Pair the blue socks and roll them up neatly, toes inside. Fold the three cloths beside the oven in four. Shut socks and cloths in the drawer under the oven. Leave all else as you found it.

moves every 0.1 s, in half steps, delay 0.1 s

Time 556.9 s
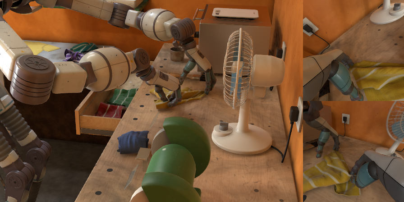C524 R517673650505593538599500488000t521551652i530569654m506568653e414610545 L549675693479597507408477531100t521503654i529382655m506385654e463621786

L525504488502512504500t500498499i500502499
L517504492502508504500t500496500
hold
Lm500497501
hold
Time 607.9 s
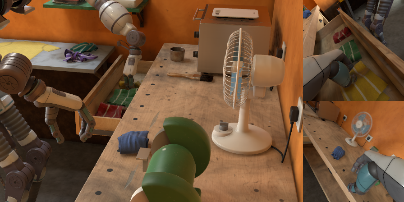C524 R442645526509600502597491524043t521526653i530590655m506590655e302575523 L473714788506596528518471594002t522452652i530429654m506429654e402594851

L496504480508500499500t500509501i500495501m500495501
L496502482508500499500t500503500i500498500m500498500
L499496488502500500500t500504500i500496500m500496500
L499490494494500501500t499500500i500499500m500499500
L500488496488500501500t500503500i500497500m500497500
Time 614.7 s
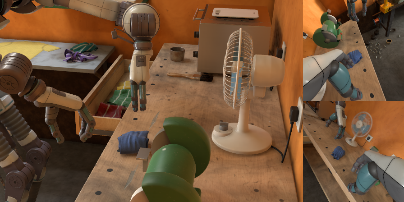C524 R442645526509600502597491524043t521526653i530590655m506590655e302575523 L488649600497595531492469595095t521500653i530385655m506385655e476605717

L499516412500498500500e483486417
L497522418e486466425
L498522428498498498500e491448437
L499522436e489450443
L499524446e488464449
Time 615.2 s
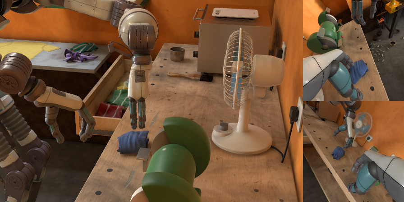C524 R442645525509600502597491524043t521526653i530590655m506590655e302575523 L487654578496595532490468594096t521500653i530385655m506385655e472595695

L500522452e484484453
L499526462
L497524470
L498520478
L499516484
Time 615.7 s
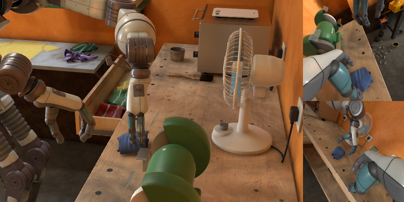C524 R442645526509600502597491524043t521526653i530590655m506590655e302575523 L486661566496595531490469594096t521500653i530385655m506385655e467595685

L499510492
hold
hold
hold
hold
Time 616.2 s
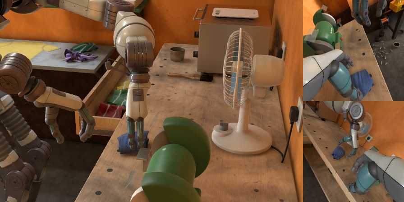C524 R442645526509600502597491524043t521526653i530590655m506590655e302575523 L486662565496595531490469595096t521500653i530385655m506385655e467596684

L500512498502500500500
L500522498504500500500
L500528498
L502526500502500500500
L500526500504500500500
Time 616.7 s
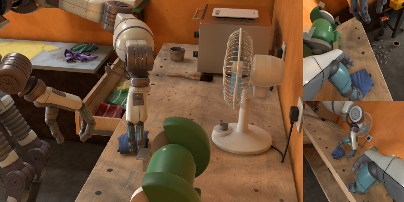C524 R442645525509600502597491524043t521526653i530590655m506590655e302575523 L486667565496594533490467594096t521500653i530385655m506385655e465598682

L500524500
L498524498502500500500
L500524498502500500500t500498500m500501500
L500516500t500499500i500499500m500500499
L500508504498500500500t500495501i500501500m500501500
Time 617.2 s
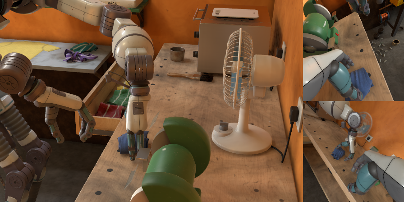C524 R442645526509600502597491524043t521526653i530590655m506590655e302575523 L486673565496594535490465593095t521500653i530385655m506385655e463601680

L501504506t500492501i500504500m500503500
L501506508498500500500e507498511
L501506506498500500500t500492500i500505500m500503500
L501504506498500498500t500496500m500502500
L498506504498500498500t500494499i500505500m500504499
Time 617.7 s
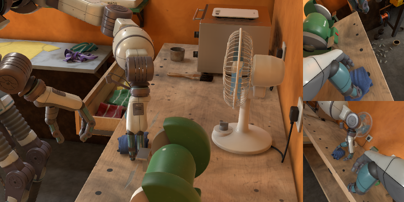C524 R442645526509600502597491524043t521526653i530590655m506590655e302575523 L486674566496595532490467594081t521490654i530389655m506388655e465601683

L501506506498500500500t500497500m500503500
L501506506498500500500t500494500i500506500m500505500
L499506506498500500500t500496500i500505500m500505500
L499506506498500500500t500494499i500506500m500505500
L501504506498500500500m500504500
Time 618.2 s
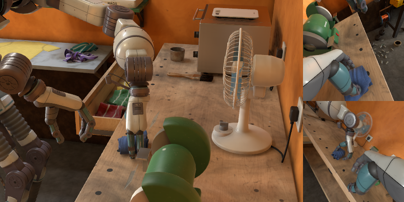C524 R442645526509600502597491524043t521526653i530590655m506590655e302575523 L486675567497596529490470595068t521483654i530396655m506395654e466603687

L501502506496500500500t501493499i500507500m500506500
L499500506t500496500m500505500
L499496506498500500500t500493499i500507499m500506499
L498494504496500500500t500492499i500507499m500506499
L500496504t500492499i500506499m500506499
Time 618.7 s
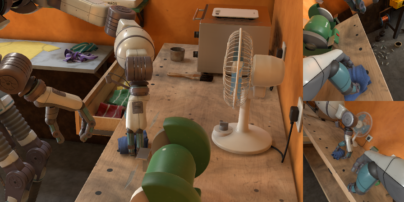C524 R442644526509600502597491524043t521526653i530590655m506590655e302575523 L486674568497597526490474596048t522473652i530407654m506405654e468604690

L501498506496500500500t500494500i500505500m500505500
L500496504496500498500t500495500i500504500m500504500
L500496504496500498500t500495500i500504500m500504501
L498496504t500495499i500504499m500505500
L499496506498500500500t500495499i500505500m500505500
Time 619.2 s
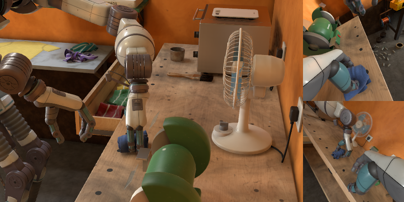C524 R442645526509600502597491524043t521526653i530590655m506590655e302575523 L486673569498597523489477597035t522467652i530413654m506411654e469604694

L500496504496500500500t500495499m500504499
L500496504496500500500i500504500m500503500
Lt500496500m500503500
Lt500496500i500503500m500503500
Lt500498500
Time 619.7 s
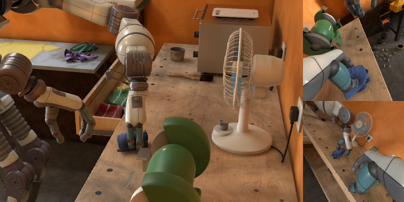C524 R442644526509600502597491524043t521526653i530590655m506590655e302575523 L486673570498598521490479597025t522462652i530418654m506416654e470605696

L500500500m500502500
Lt500501500i500501500
Lt499502500i500499500
Lt499502501
hold
L500498500498500500500t500498500i500502500m500501500
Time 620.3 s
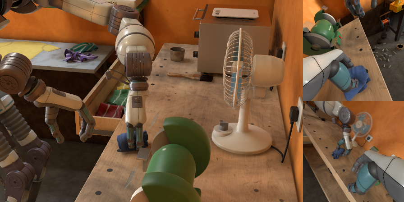C524 R442645526509600502597491524043t521526653i530590655m506590655e302575523 L486673570498598521490479597026t522464653i530417654m506418654e470605696

L500496502494500501500t500496499
L500494504494500499500i500503500m500502500
L500494504494500499500
L498492502492500499500t500497500
L498494502492500501500
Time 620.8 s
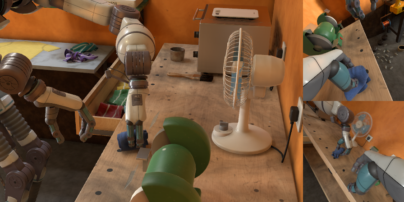C524 R442644526509600502597491524043t521526653i530590655m506590655e302575523 L486671571499599516489484598022t522462652i530420654m506419654e472606701

L500496502m500502500
L500500502498500500500t500497500i500502500
Lt500497499i500503499
Lt500497499m500502499
Lt500497499i500503499m500503499
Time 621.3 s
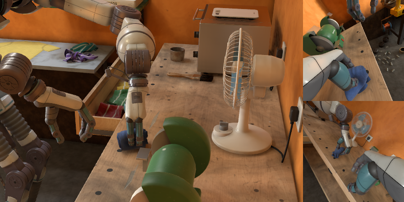C524 R442645526509600502597491524043t521526653i530590655m506590655e302575523 L486671571499599513489487599018t522460652i530421654m506422654e472606702

hold
Lm500502500
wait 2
L500492500
L500486502
L500480502e506484503
L500478502e506482503
L500474504
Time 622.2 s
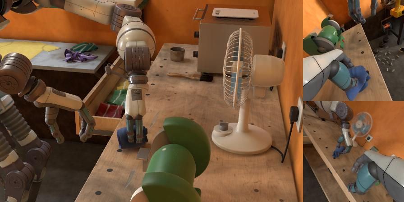C524 R442645526509600502597491524043t521526653i530590655m506590655e302575523 L486667571499599512489487599018t522460652i530421654m506422654e473604703

L499474506
L499472508
L501468510
L501466512
L499464516
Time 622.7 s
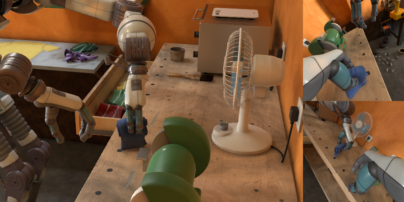C524 R442645526509600502597491524043t521526653i530590655m506590655e302575523 L486659574499599512489488599018t522460652i530421654m506422654e475600706

L500464520
L500462524500498500500e510478527
L501464530498494500500e513476535
L501464536498494500500
L500470544498492500500
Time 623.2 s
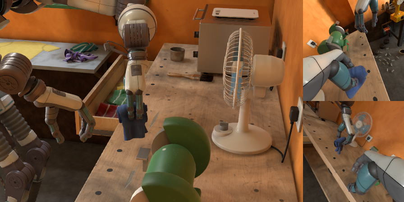C524 R442645526509600502597491524043t521526653i530590655m506590655e302575523 L485649581499599511486489598018t522460652i530421654m506422654e478595714

L500472546498492500500
L502478546498494502500
L502482544498494502500
L502488542500494500500e508488544
L499492536500496500500
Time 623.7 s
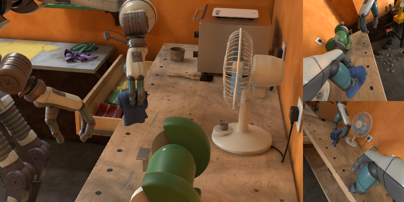C524 R442645526509600502597491524043t521526653i530590655m506590655e302575523 L486643594499600509479491597018t522460652i530421654m506422654e480593728

L501494530500496500500
L500498524
L499498514
hold
hold
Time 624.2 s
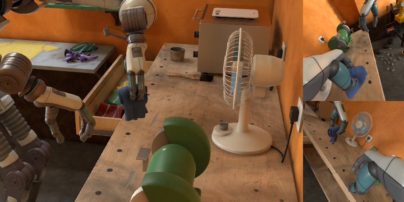C524 R442644526509600502597491524043t521526653i530590655m506590655e302575523 L485642599498600509478491597018t522460652i530421654m506422654e481592733

hold
hold
hold
hold
hold
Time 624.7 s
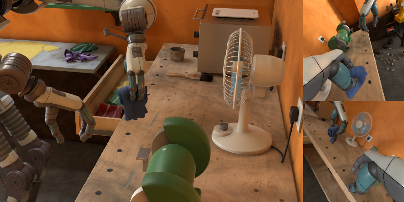C524 R442645526509600502597491524043t521526653i530590655m506590655e302575523 L485642598498600509478491597018t522460652i530421654m506422654e481592733

L500500500498500500500
hold
hold
hold
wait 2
L501500514
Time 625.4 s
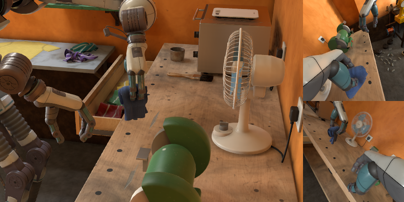C524 R442645526509600502597491524043t521526653i530590655m506590655e302575523 L485642598498600508478492597018t522460652i530421654m506422654e481593733

L502500528
L501498540500496500500
L500496548500492500500
L501496558502490500500e499490554
L499498564502488500500e497488560
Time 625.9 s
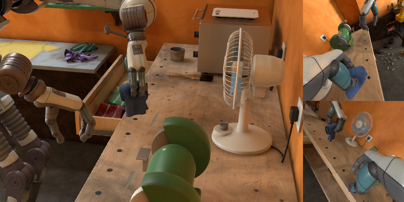C524 R442645526509600502597491524043t521526653i530590655m506590655e302575523 L486642608498600508474492596018t522460652i530421654m506422654e481592745

L500496572502484500500e496492569
L501500582502482500500e492498577
L504498590502480498500e489494583
L502498594502480498500e485492586
L500500594502480500500e481496584
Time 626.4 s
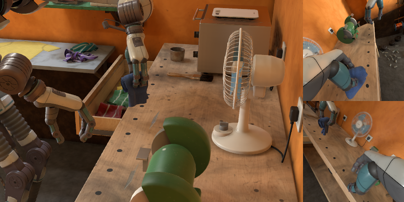C524 R442645526509600502597491524043t521526653i530590655m506590655e302575523 L486641630499600509458491590018t522460652i530421654m506422654e478591766

L500498592502480500500e477494582
L502498594504480500500e473494583
L502500594504480500500e471494581
L502502594502480498500e467494581
L502502594502480498500e463494579
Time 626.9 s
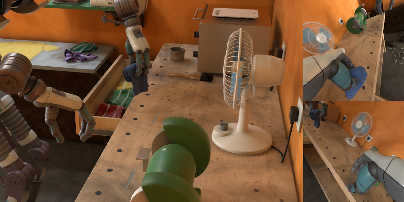C524 R442645526509600502597491524043t521526653i530590655m506590655e302575523 L486641656498600510442491581018t522460652i530422654m506422654e470590790

L502500594504480500500e460494578
L502502594504480500500e456494576
L504506592502478498500e452494576
L504506592502478498500e448496577
L502508594504480500500e448496569
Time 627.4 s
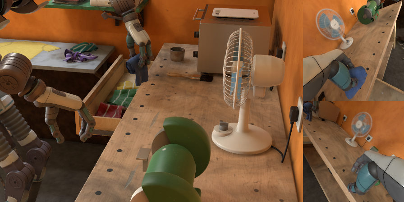C524 R442645526509600502597491524043t521526653i530590655m506590655e302575523 L487642682498599510427492567018t522460652i530422654m506422654e457589811

L502510594504480500500e444492569
L504512594502480498500e439490565
L504512592502480498500
L502512592502480500500
L502512594502480498500
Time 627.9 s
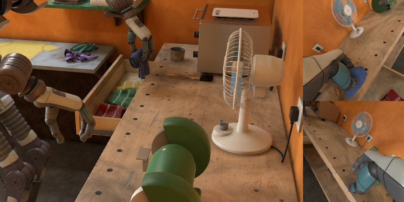C524 R442645526509600502597491524043t521526653i530590655m506590655e302575523 L487645707497599511415492552018t522460652i530422654m506422654e440587830

L500514594502480498500
L500514592502478498500
L500514592504478498500
L498514593504480500500e428480546
L498514593502480500500
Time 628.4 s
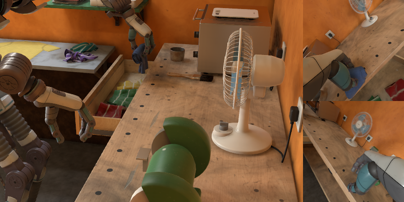C524 R442645526509600502597491524043t521526653i530590655m506590655e302575523 L487649733497599512406493534018t522460652i530422654m506422654e419584844

L496514593502480498500
L494518593502480498500
L494518593502478498500
L492518591502478498500
L490520591504480498500
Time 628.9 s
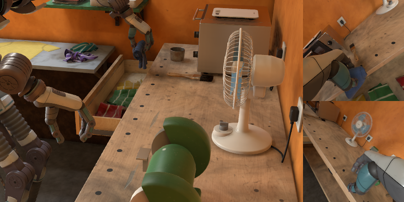C524 R442645526509600502597491524043t521526653i530590655m506590655e302575523 L486653759496599512401494515018t522460652i530422654m506422654e398579854

L490520591504480498500
L490522591502480498500
L488522591502480498500
L486524590502480498500e437484513
L485524588502484500500
